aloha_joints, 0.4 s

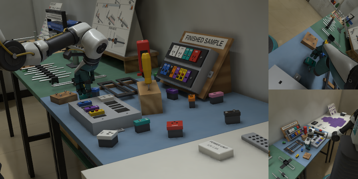R joints 27 1 73 37 -92 -75, 501 -138 43, -1 0 -100, 20 98 0, 33, tips 15 22 124, 24 71 126, 6 71 125, -10 40 66, -21 39 60. Torso joints 443. Base. Camera -455 -1461 455, 65 72 -25, 72 -69 -10
[0.466, 0.021, 1.278, 0.648, -1.597, -1.310, 0.35, 0.015, 0.022, 0.124, 0.024, 0.071, 0.126, 0.006, 0.071, 0.125, -0.010, 0.040, 0.066, -0.021, 0.039, 0.060, 0.443, 0.000, 0.000, 0.000]

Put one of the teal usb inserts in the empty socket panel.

[0.462, 0.023, 1.268, 0.653, -1.581, -1.323, 0.35, 0.015, 0.022, 0.124, 0.024, 0.071, 0.126, 0.006, 0.071, 0.125, -0.010, 0.040, 0.066, -0.021, 0.039, 0.060, 0.443, 0.000, 0.000, 0.000]
